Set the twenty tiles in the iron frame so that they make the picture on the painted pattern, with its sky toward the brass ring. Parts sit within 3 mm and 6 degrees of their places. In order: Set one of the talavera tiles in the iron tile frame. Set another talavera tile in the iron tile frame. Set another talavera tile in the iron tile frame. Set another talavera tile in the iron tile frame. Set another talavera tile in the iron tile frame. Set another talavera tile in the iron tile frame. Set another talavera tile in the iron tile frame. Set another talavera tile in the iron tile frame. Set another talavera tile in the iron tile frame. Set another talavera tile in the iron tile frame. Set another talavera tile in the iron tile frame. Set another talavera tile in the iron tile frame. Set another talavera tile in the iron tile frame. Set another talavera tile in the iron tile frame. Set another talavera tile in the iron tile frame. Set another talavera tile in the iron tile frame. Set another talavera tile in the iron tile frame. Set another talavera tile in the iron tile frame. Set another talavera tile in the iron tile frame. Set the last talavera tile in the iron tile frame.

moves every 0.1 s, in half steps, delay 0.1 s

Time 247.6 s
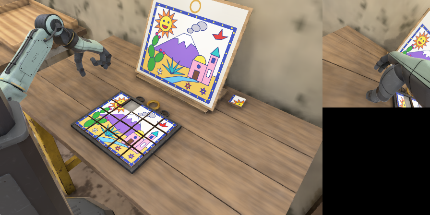C543 R435652471501600500579500561076t520508648i531603650m508604650r486548579e378625376

B500500448
R503500499 B500500445
B500500441
B500500438
B500500436
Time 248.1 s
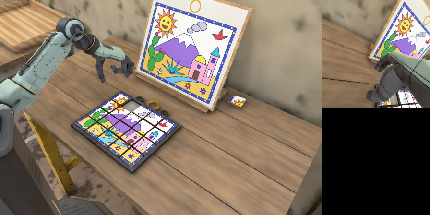C543 R459652458501600500590500543076t520508648i531603650m508604650r486548579e383625377

B500500434
B500500433
B500500432
B500500431
B500500431
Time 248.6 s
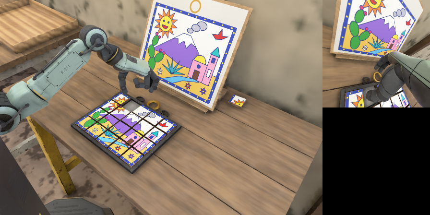C543 R483652436500600500598500518076t520508648i531603650m508604650r486548579e389625378

B500500431
B500500432
B501500433
B501500435
B500500437
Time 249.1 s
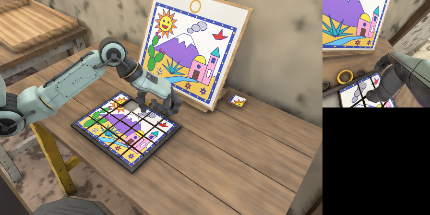C543 R501652408500600500600500492076t520508648i531603650m508604650r486548579e395625376

B500500439
B500500442
B500500446
B500500450
B500500453
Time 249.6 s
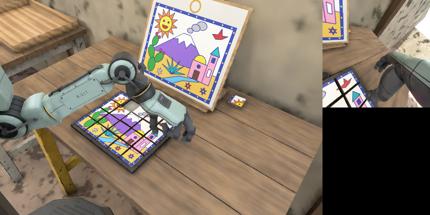C543 R510652381500600500595500470076t520508648i531603650m508604650r486548579e399625374

B500500458
R498498501 B500500462
B500500467
B500500472
B500500478
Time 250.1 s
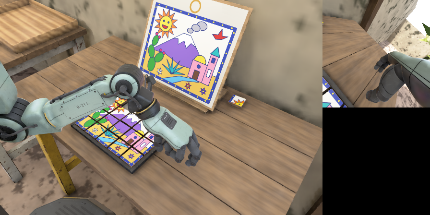C543 R512652363500600500590500456076t520508648i531603650m508604650r486548579e402625371

R501500502 B500500483
B500500488
R500500503 B500500494
B503500503
B513500516
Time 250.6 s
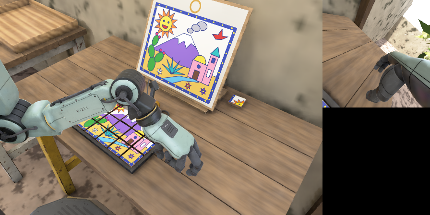C543 R512652357500600500588500452076t520508648i531603650m508604650r486548579e403625370

B525501531
B532501540
B532501539
B524501530
B512500516
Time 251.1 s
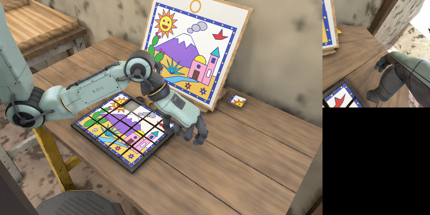C543 R519652385500600499593500463076t520508648i531603650m508604650r486548579e408625383

hold
R498498492
hold
hold
hold
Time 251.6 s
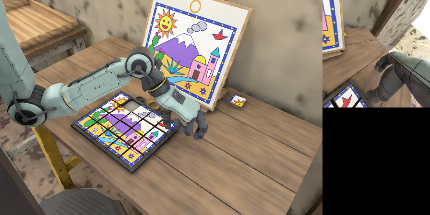C543 R519652387500600500593500464076t520508648i531603650m508604650r486548579e409625386

hold
hold
R514500503500492500500t500505500i500497500m500497500
R531502512501482502500t500507500i500494500m500495500
R548502517501470502500m500495500
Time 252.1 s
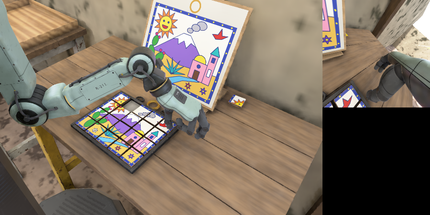C543 R521652388500600500595500468072t520511648i531601650m508602650r486548579e410625386

R563502522502460499500t500504500i500496500m500495500
R576502531502452499500t500507500i500497500
R583500538500446500500t500500501i500499500m500499500
R585500546501442497500t500503500i500498500m500498500
R582502553501440497500t500498500i500500501m500499500
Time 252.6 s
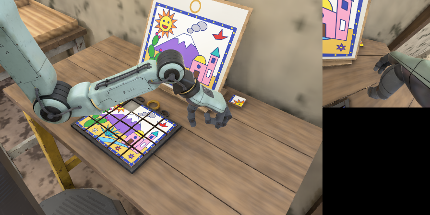C543 R541653397499600499599501512060t520517649i531596650m508596650r486548579e428622386

R577502556502440499500i500500501
R572500559502442499500i500501500
R567500562503444498500i500500499
R561500564503446498500
R552500562502452499500
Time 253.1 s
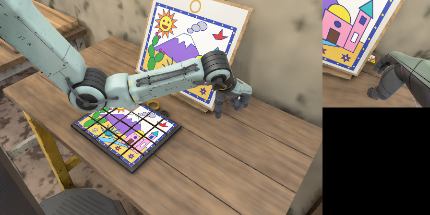C543 R561653413499600500578501562060t520517649i531596650m508595650r486548579e454612387

R544502560502456499500
R539502558501460497500
R533504550501466497500
R528506546502470499500
R523508537502476499500
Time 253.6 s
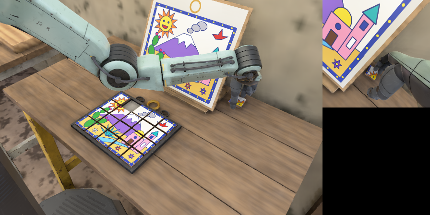C543 R572654428500600499549501587060t520517649i531596650m508595650r486548579e475597391

R517512524502486499500
R511514514
R507512507
R505508504
hold
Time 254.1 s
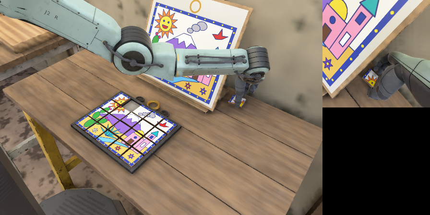C543 R576658433500600500541500591060t520517649i531596650m508595650r486548579e484586394

hold
hold
R498500508500510500500
R499500517500520500500
R500502519500522500500
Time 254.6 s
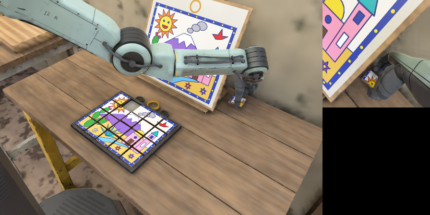C543 R576658435500600500545500589060t520517649i531596650m508595650r486548579e483587395

R501504516500520500500
R499508510499512498500
R500512504499504498500
R500516500
R500520500500500500500
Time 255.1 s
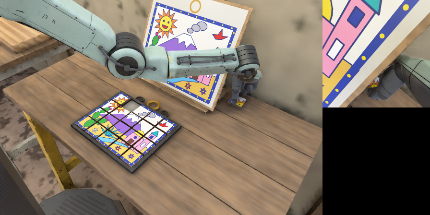C543 R576660438500600500556500583060t520517649i531596650m508595650r486548579e479591397

R500522500
R500518500
R499510498
hold
hold
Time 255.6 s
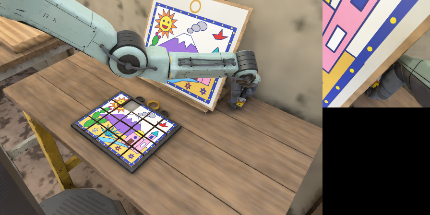C543 R576664438500600500556500583060t520517649i531596650m508595650r486548579e480590397

hold
Rt500502500i500498500m500498500
R500502500t500505500i500495500m500495500
Rt500509500i500492500m500492500
Rt500511500i500490500m500490500
Rt500504500i500499500m500499500
Rt500508499i500499500m500498499r500501497
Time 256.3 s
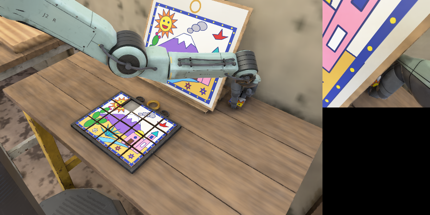C543 R576664437500600500556500583049t520521649i531589650m508589650r486548579e480590397

Rt501513497i499497499m499497498r500500496
Rt501512498i499495499
Rt501513498i499493499m500493499r500500497
Rm500493499r500500497
Rr500500497
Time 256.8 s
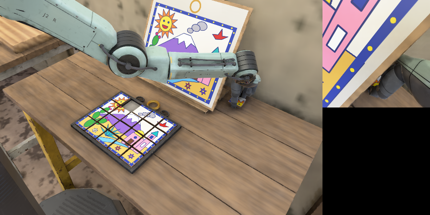C543 R576664437500600500556500583047t520523648i530589650m508589650r486549574e480590397

R500500500r500501497
R500488500
R499472498r500501497
R494462490500502500500
R485458479500504500500t500513498r500501498
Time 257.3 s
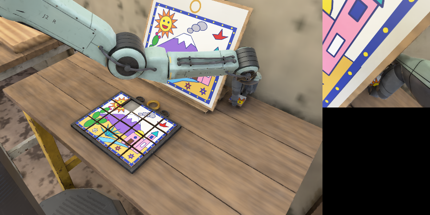C543 R576660437500600500556500583047t520523648i530589650m508589650r486550570e479591397

R474464462500508500500
R465476447500510500500r500502499
R452488433501514502500
R441496424501518502500
R433500422499522503500
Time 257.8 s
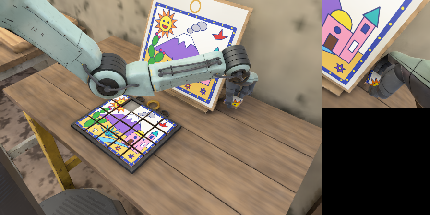C543 R566653423501600501564499577047t519523648i530589650m508589650r486552568e467603391

R429502424499524503500
R425502431498528501500
R421502436498530501500
R414502445499534503500
R409502455499538503500
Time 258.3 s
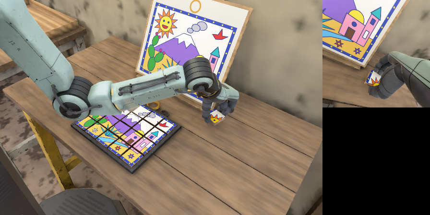C543 R546653404501600500582499557047t519523648i530589650m508589650r486552568e443618385

R403500468499542503500
R400500479498544501500
R400502498498548501500
R400504513499550503500
R406502527499548503500
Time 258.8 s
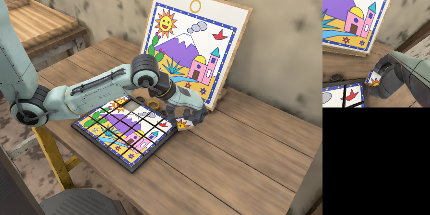C543 R519653399501600500598499518047t519523648i530589650m508589650r486552568e411625386

R412502536498544501500
R424500540498540501500
R435500543501536502500
R440502544501534502500
R444502546499532503500
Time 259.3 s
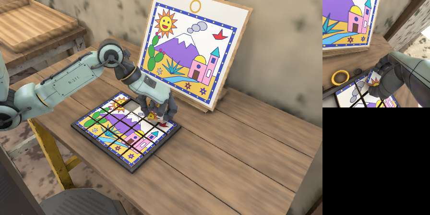C543 R497653408501600500598499478047t519523648i530589650m508589650r486552568e391624381

R446500550499532503500
R448502553501532502500
R449502558501530502500
R448502560499530503500
R452506556499528503500
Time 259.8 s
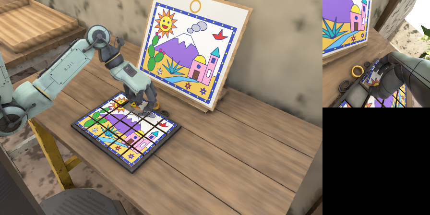C543 R482653422502600500586499450047t519523648i530589650m508589650r486552568e394624376

R461510548500524504500
R474512530502518503500
R487514513502510503500
R497514502
R501512497
